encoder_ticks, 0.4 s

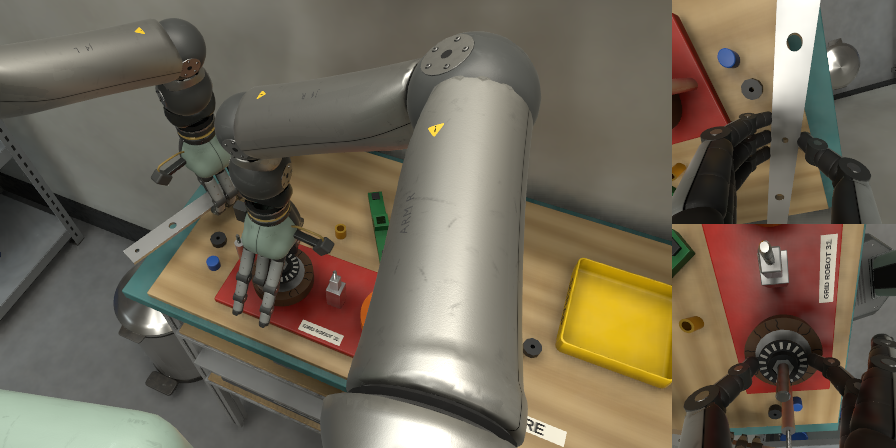R joints 94 10 -122 88 -58 4 4, 521 -45 75, 0 1 -100, -96 27 0, 53, tips 0 -38 145, 23 96 135, 0 33 147, -23 95 136. L joints 85 4 -116 46 -67 14 10, 652 97 71, -1 0 -100, 59 81 -1, 26, tips 0 23 145, 23 -20 147, 0 -20 146, -23 -20 146. Torso joints 892. Base. Camera 80 -229 838, 57 12 -82, 16 -99 -4
3114,2163,654,3050,1391,2096,2092,53,0,-38,145,23,96,135,0,33,147,-23,95,136,3013,2089,730,2567,1281,2209,2161,26,0,23,145,23,-20,147,0,-20,146,-23,-20,146,892,0,0,2048

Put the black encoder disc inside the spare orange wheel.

3144,2175,675,3080,1366,2109,2105,38,0,-30,144,23,87,140,0,23,145,-23,86,142,3013,2090,731,2569,1281,2209,2161,11,0,-2,134,23,-4,141,0,-5,140,-23,-5,141,892,0,0,2048
